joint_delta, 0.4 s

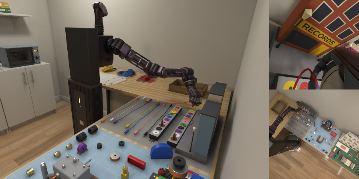R joints 44 40 92 70 -59 -67 11, 125 -725 75, -10 4 -99, -45 -89 1, 2, tips 14 28 90, 16 49 92, 6 38 53, -8 36 47, -18 35 43. Torso joints 663. Base. Camera -793 -968 490, 75 56 -35, 61 -79 3

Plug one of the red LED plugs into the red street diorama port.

R530474556615585524515498t501507497i501493497m500500500r500499500l500500500 B500500500
